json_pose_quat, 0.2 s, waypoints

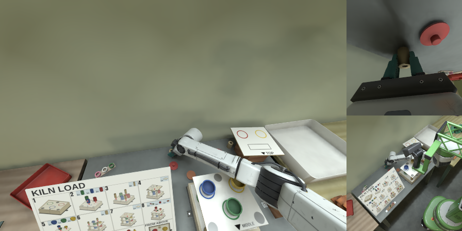R 936 41 789, 32 38 -87, -76 65 0, 29. Base. Camera 522 169 1476, 71 -23 -67, -31 -95 0
{"arm": {"position": [0.936, 0.041, 0.789], "rotation": [0.233, -0.406, 0.877, 0.108], "gripper": 0.029}, "base": [0.000, 0.000, 0.000]}

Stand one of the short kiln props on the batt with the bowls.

{"arm": {"gripper": 0.023}}
